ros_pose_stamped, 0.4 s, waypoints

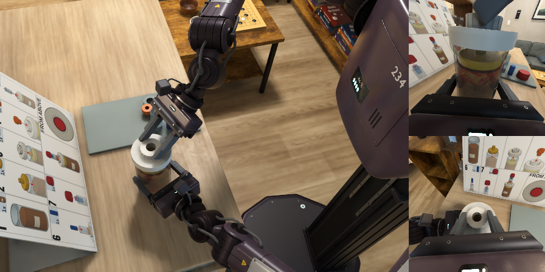R 535 -63 179, 61 37 -70, 52 -85 0, 46. L 538 -63 59, 54 -82 -20, -83 -55 0, 85. Base. Camera 513 390 884, -12 -55 -83, -99 12 6
right_pose: {position: {x: 0.5352, y: -0.0629, z: 0.1790}, orientation: {x: -0.888, y: -0.250, z: -0.371, w: 0.104}}
right_gripper: {position: 0.0464}
left_pose: {position: {x: 0.5380, y: -0.0630, z: 0.0593}, orientation: {x: 0.683, y: -0.366, z: 0.557, w: 0.298}}
left_gripper: {position: 0.0855}
base: {forward: 0.0000, left: 0.0000, turn_left: 0.000}

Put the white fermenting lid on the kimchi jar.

right_pose: {position: {x: 0.5403, y: -0.0578, z: 0.1802}, orientation: {x: -0.903, y: -0.383, z: -0.183, w: 0.072}}
right_gripper: {position: 0.0664}
left_pose: {position: {x: 0.5380, y: -0.0633, z: 0.0591}, orientation: {x: 0.685, y: -0.367, z: 0.554, w: 0.298}}
left_gripper: {position: 0.0760}
